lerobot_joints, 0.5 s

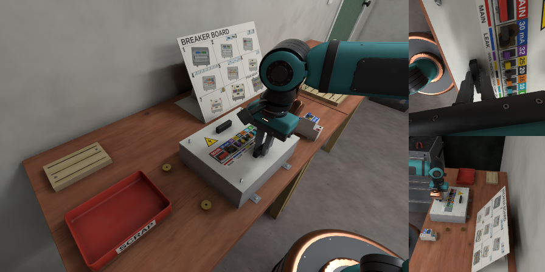R joints 6 -14 114 0 80 104, 508 -46 85, 0 0 -100, 94 -34 -1, 12. Base. Camera 488 373 460, 31 -69 -66, -90 -43 3
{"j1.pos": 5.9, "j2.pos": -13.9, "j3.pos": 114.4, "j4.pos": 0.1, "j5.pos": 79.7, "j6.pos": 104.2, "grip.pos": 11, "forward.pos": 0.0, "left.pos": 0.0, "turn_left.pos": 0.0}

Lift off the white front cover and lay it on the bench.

{"j1.pos": 5.9, "j2.pos": -14.2, "j3.pos": 111.9, "j4.pos": 0.0, "j5.pos": 82.0, "j6.pos": 104.2, "grip.pos": 0, "forward.pos": -0.1, "left.pos": 0.1, "turn_left.pos": 0.0}
